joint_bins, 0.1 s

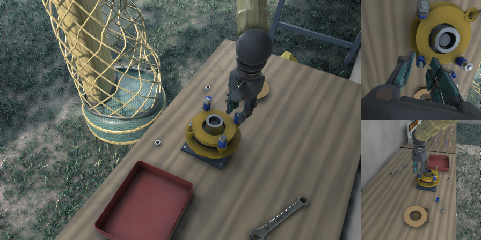R joints 103 4 -56 85 -109 58 47, 694 -678 152, 0 1 -100, -82 58 1, 36. Torso joints 767. Camera 626 -1288 815, -12 63 -77, 98 18 0

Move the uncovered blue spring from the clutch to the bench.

127 128 128 127 127 129 130 82 128
